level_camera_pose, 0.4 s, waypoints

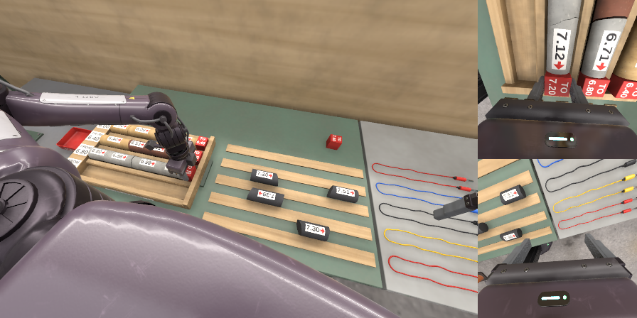R 485 395 88, 0 100 0, 90 0 -44, 110. L -187 596 331, 0 100 0, 24 0 97, 46. Base. Head 26 57. Camera 653, 0 84 54, 100 0 0
R621599272500600500590500456110 L453649333500600500524500597046 B500500500 E500500

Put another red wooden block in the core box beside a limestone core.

L453651333500600500524500597030
